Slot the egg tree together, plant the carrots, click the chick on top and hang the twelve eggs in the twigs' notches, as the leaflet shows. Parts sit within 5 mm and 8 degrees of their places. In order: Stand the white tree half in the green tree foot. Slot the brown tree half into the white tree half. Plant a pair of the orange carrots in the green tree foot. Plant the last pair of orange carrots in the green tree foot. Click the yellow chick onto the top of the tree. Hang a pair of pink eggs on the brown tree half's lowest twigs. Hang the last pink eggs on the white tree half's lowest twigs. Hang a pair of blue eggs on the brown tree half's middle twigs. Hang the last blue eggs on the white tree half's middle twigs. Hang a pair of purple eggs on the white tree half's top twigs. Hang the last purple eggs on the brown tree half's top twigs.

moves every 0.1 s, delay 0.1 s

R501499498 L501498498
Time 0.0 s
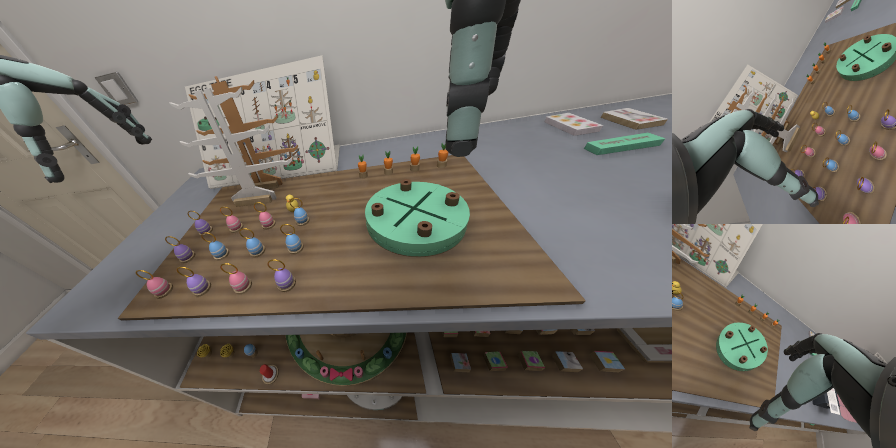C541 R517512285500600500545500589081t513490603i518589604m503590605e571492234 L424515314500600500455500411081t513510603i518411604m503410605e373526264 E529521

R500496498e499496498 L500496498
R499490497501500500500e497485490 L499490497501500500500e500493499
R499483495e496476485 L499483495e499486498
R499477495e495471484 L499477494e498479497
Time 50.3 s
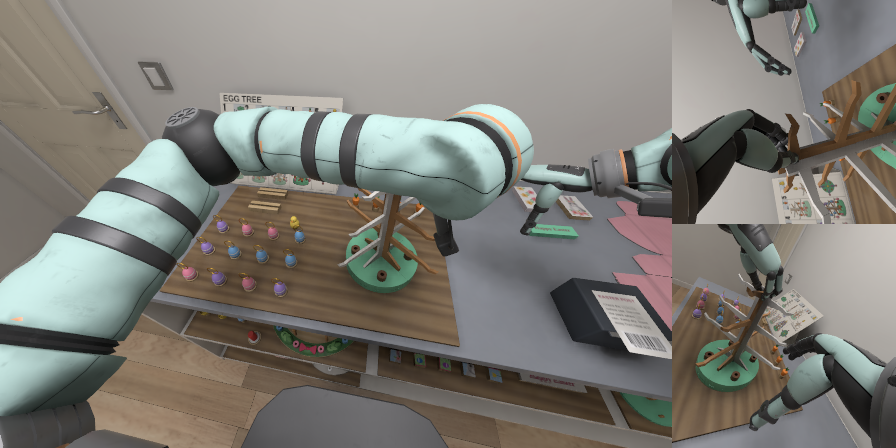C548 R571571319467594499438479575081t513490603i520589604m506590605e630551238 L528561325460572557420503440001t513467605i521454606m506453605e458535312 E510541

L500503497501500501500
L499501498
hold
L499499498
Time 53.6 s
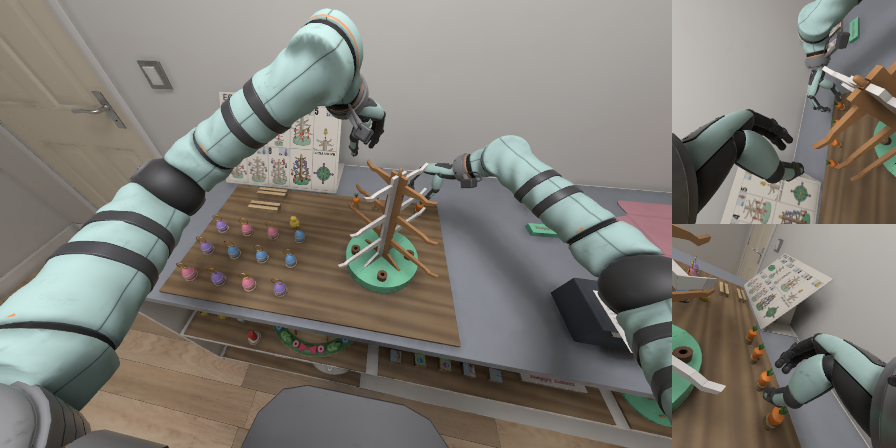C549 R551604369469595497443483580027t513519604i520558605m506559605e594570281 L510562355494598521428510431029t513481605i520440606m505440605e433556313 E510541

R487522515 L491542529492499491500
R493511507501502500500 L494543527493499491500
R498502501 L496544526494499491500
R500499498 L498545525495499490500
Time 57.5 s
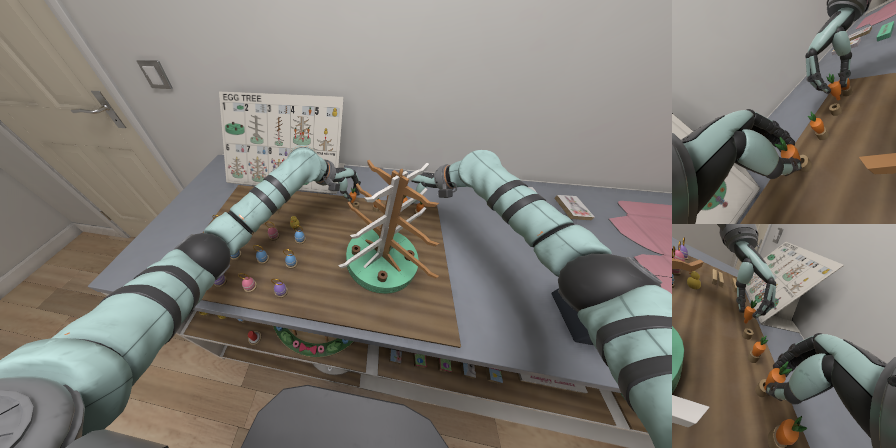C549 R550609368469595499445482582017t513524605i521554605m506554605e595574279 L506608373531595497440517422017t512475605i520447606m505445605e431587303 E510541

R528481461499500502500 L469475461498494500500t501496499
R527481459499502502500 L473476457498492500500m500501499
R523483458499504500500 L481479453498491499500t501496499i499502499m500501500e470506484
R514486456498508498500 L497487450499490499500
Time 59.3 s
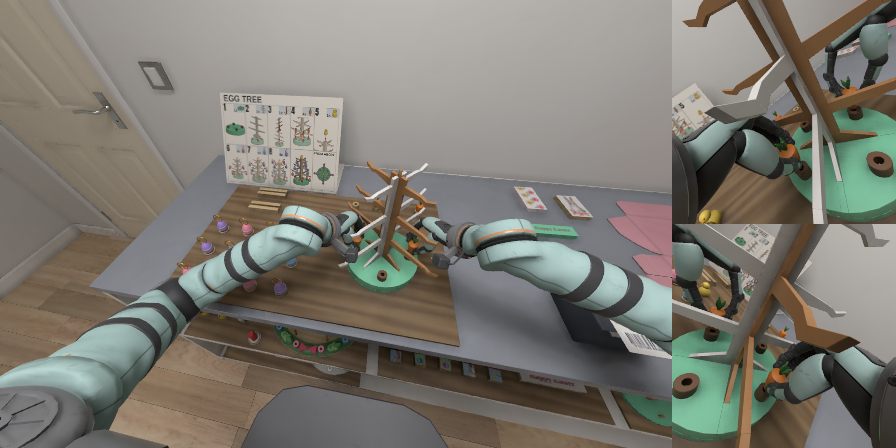C548 R543605326473595513488483598017t513524605i521554605m506553605e619575255 L509605330532595507462520410017t513475605i520446606m505445605e421601291 E510541

L499499500
hold
L499499499
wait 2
R499500500501500499500 L499500499
R498501500502499498500 L499502499500499499500
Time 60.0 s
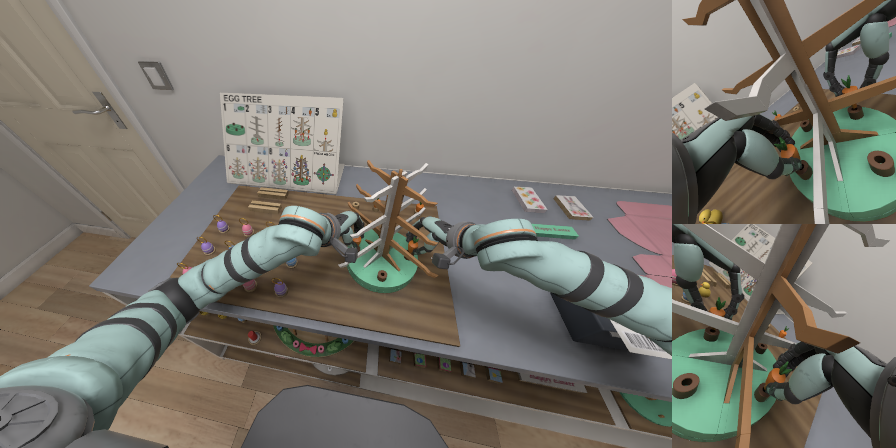C548 R543605326473595514488483598017t513524605i521554605m506553605e619575255 L509605330532595508462520410017t513475605i520446606m505445605e421601290 E510541

R498504499 L499505499
R499506499 L500507499500500499500
R500507499 L500507499
R500507499 L500507499
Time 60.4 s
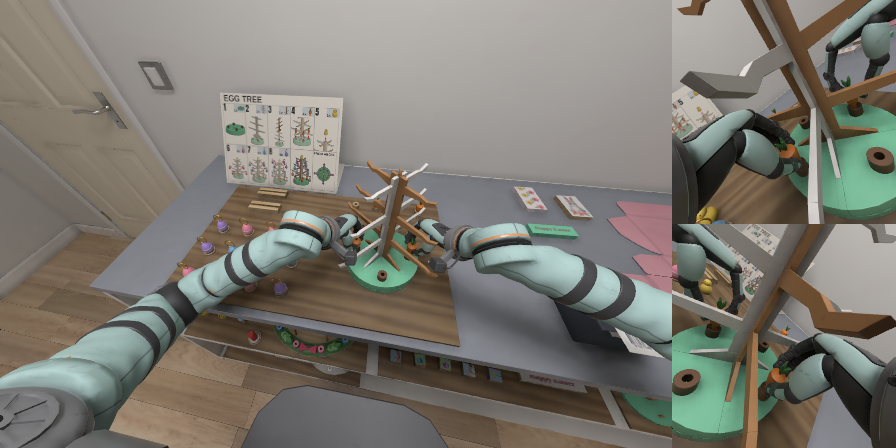C548 R542608326474596515487482597017t513524605i521554605m506553605e618577255 L509608330533594507463520409017t513475605i520446606m505445605e420603289 E510541

L499504500
R499500499
L499499499
hold
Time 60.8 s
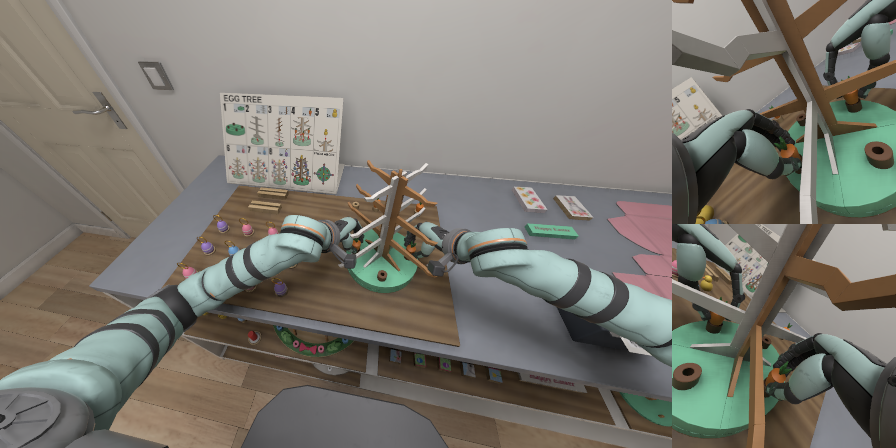C548 R543610326475596515487482597017t513524605i521554605m506553605e618578255 L509610331533594507463520409016t513475605i520446606m505445605e420603288 E510541

hold
Rt501505499i499497499m500498499 Lt500495499i500504499
Rt500502500i500499500m500499500 Lt500498500i500501500m500501500
Rt500499500i500501500m500501500 Lt500501500i500499500m500499500
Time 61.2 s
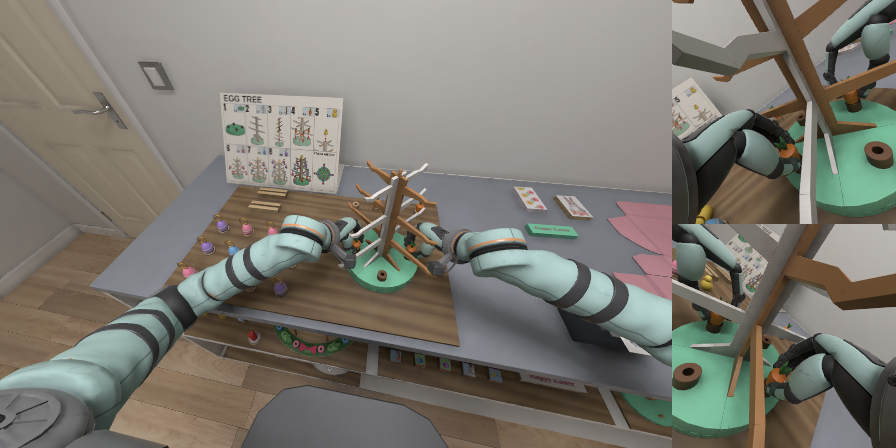C548 R543610326475596515487482597018t513524605i520554605m506554605e618578255 L509610330533594507463520409017t513475605i521446606m505445605e420603288 E510541

Rt500499500i500501500m500501500 Lt500501500i499498500m500498500
Rt500498500i500502500m500502500 Lt500502500i499498500m500498500
Rt500497500i500503500m500503500 Lt500503500i500498500m500497500
Rt500496500i500505500m500505500 Lt500505500i500495500m500495500
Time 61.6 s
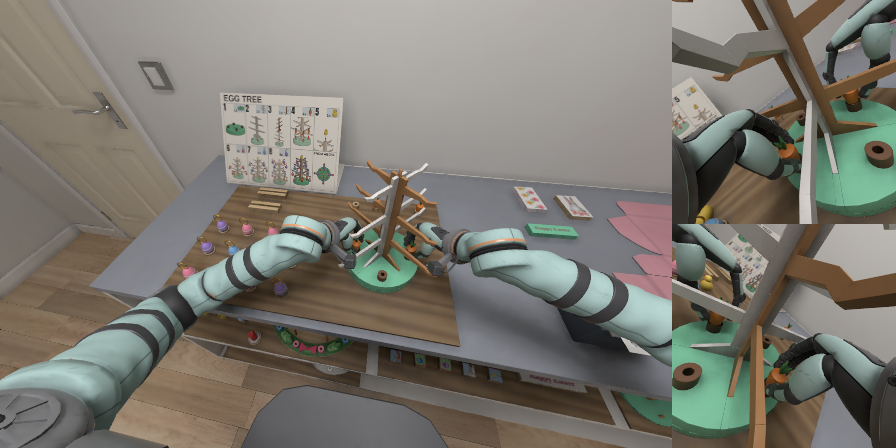C548 R542610326475596515487482597022t513522605i521556606m506556605e618578255 L509610330533594507463520409022t513477605i520444606m505443606e420603288 E510541

Ri500503500 Lm500498500
Li500498500
hold
Ri499500500
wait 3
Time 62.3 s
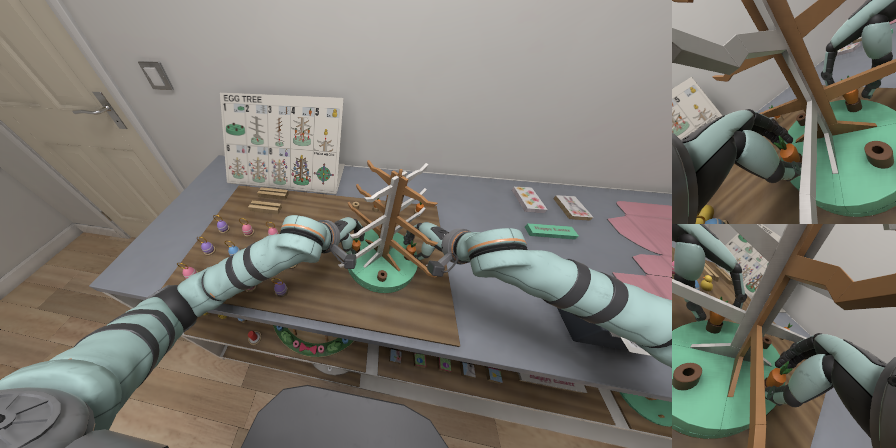C548 R542610326475596515487482597029t513518605i520559606m506560605e618578255 L509610330533594507463520409028t513481605i520440606m505441605e420603288 E510541

R503487497t500501500 L496487498
R507476497t500500499i500501500 L491475500499501500500m500499500
R517476505502500498500 L485471511498503499500
R527480515503499497500 L481472524496506498500
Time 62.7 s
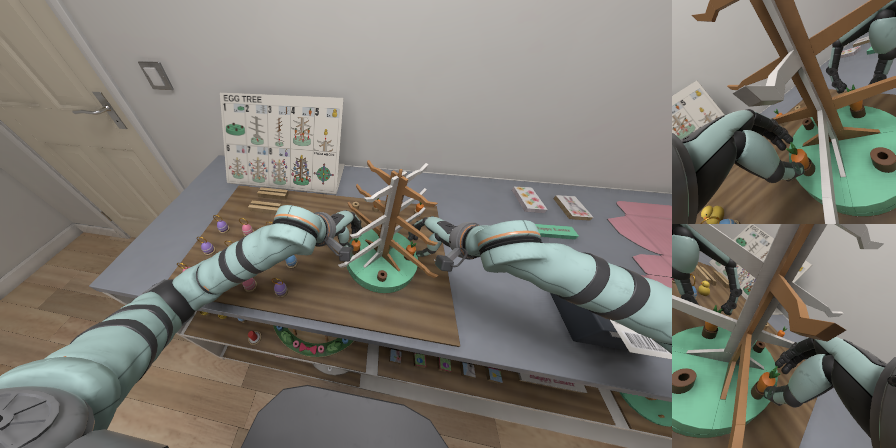C548 R547603327476596516487480597029t513519604i520560606m506560605e621572254 L506602332534594505461519410029t513481605i520440606m505440606e417599291 E510541

R533482524503498496500 L479474534495508497500
R534484531504498496500 L480476541495510497500
R530488538503496496500 L487484547495511497500e504480515
R523493543501493495500 L495494550495511497500e518487516
